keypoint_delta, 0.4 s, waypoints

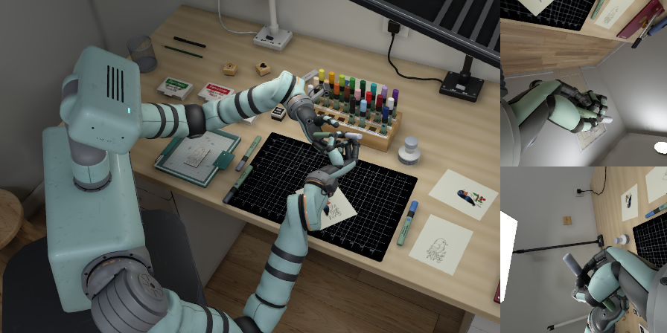R 115 870 837, 8 -58 81, 75 57 33, 5, tips 15 26 90, 15 48 91, 6 38 53. L 98 897 854, 51 -55 -66, 5 -75 66, 25, tips 13 -20 105, 18 -58 105, 3 -59 105. Camera 1195, -7 75 65, 100 10 0

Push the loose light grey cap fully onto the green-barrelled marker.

R511495499475508504471499502t501507496i501491495m500500501 L495501497499503497500497503t499500500i500500500m500499500
